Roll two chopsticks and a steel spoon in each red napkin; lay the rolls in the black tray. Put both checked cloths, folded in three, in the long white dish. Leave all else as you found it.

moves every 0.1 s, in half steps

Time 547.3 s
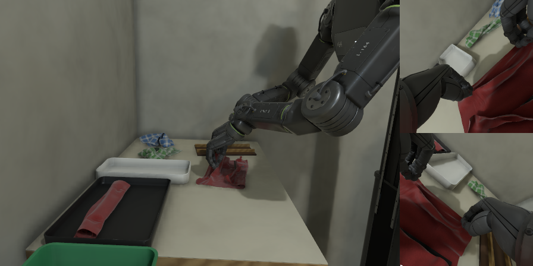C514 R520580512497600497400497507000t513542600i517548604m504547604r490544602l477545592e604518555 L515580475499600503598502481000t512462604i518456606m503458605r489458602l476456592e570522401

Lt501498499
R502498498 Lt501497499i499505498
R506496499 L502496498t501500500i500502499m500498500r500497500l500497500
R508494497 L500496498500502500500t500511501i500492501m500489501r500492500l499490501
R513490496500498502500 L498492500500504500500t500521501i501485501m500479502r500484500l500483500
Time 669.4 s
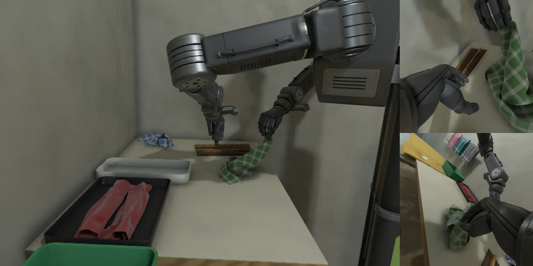C514 R564562506477595480430469436000t513538602i519547605m504546604r489542603l476544592e640489569 L518566497501600506477506403050t512492604i517430605m503429605r489429602l477427592e496500402

L542522531496500503500
L542524531498500504500
L541526529498500504500
L539528527498500502500
L539532525496500501500
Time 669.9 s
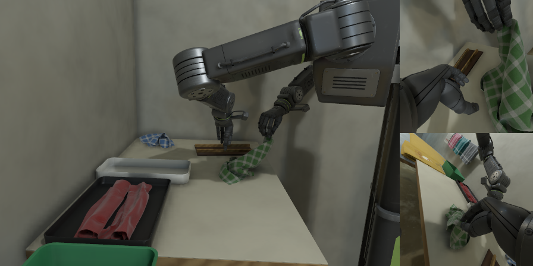C514 R564562506477595480430469436000t513538602i519547605m504546604r489542603l476544592e640489569 L526572504499600503477503403050t512492604i517430605m503429605r489429602l477427592e498506412

L539534523
L538536521496500501500
L534534518
L527528513
L519522508
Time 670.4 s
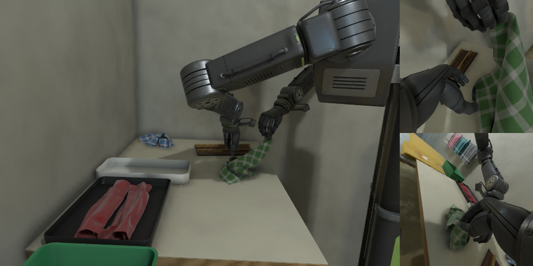C514 R564562506477595480430469436000t513538602i519547605m504546604r489542603l476544592e640489569 L533579509498600501477500403050t512492604i517430605m503429605r489429602l477427592e502512419

L512512503
L506504501500500500500e503498510
hold
hold
hold
Lt500496500i500503500m500503500r500503500l500501500
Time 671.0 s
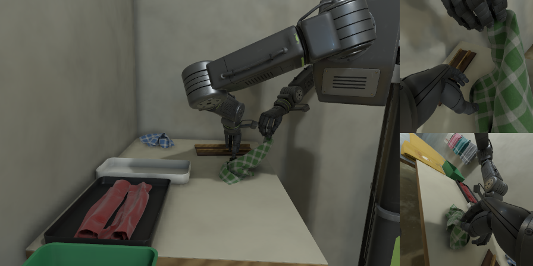C514 R564562506477595479430469436000t513538602i519547605m504546604r489542603l476544592e640489569 L534581509498600501477500403050t512492604i517430605m503429605r489429602l477427592e503513420

L500500498500502502500t500497500i500502500m500501500r500505500l500505500
L500500500500506502500t501492500i500504500m500502500
L500500500500510500500t500499500i500501500l500502499
L500500500500512500500t500495500i500503500m500502500l500501499
L500500500500512500500t500501500i500501500m500502500
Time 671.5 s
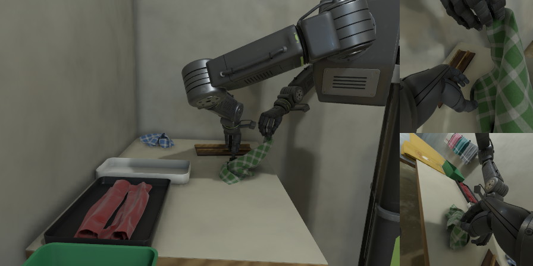C514 R564562506477595480430469436000t513538602i519547605m504546604r489542603l476544592e640489569 L534581509498600500473500404042t513487604i517433605m503432605r489433602l477432592e503511422

L500500502502512500500t500497500i500502500m500501500l500501500
L500502502502512500500t500501500m500502500
L500504502500512500500
L500506502500514500500
L498506502500514500500
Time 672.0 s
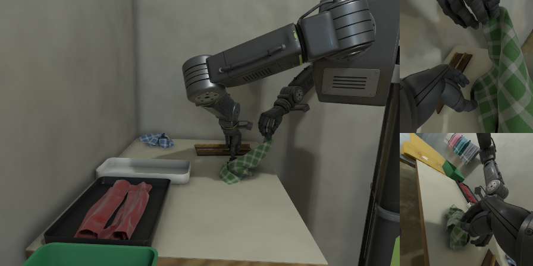C514 R564562506477595480430469436000t513538602i519547605m504546604r489542603l476544592e640489569 L534582510498600501465500406039t513486604i517435605m503434605r489434602l477432592e503509424

L498510502500514500500
L498516500500510502500
L498522500500508502500
L498526500
L498526500
